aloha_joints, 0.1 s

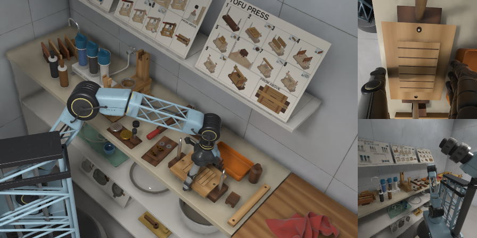R joints 86 27 -30 78 14 79 -55, -128 -682 48, 0 -1 -100, 50 -87 1, 152, tips 0 -93 176, 30 89 179, 0 90 178, -30 90 178. Torso joints 102. Camera -1097 -153 1422, 66 -27 -70, -30 -95 9
[1.494, 0.463, -0.520, 1.358, 0.238, 1.371, -0.962, 1.00, 0.000, -0.093, 0.176, 0.030, 0.089, 0.179, 0.000, 0.090, 0.178, -0.030, 0.090, 0.178, 0.102]

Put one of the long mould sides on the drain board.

[1.496, 0.458, -0.522, 1.322, 0.234, 1.412, -0.957, 1.00, 0.000, -0.093, 0.176, 0.030, 0.090, 0.179, 0.000, 0.090, 0.178, -0.030, 0.090, 0.178, 0.102]
